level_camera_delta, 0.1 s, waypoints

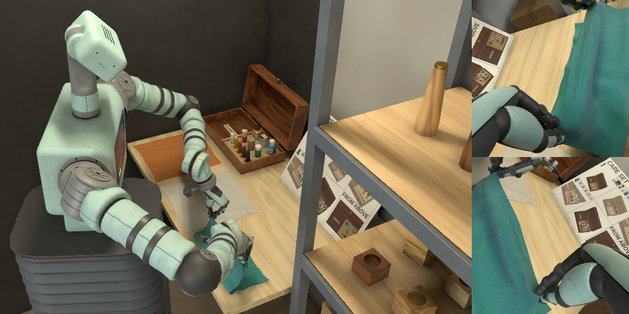R 25 1133 1063, 0 100 0, 56 0 83, 0, tips 7 36 104, 17 36 103, 8 46 107. L -66 1132 1246, -26 96 7, -96 -26 11, 0, tips 13 -35 105, 19 -43 106, 4 -37 104. Base. Camera 1218, 0 59 81, 100 0 0

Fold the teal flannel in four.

R524514506500493499500t509528486i498486492m496487494 L524525507500497500500t503472485i495522488m501507496 B500500500
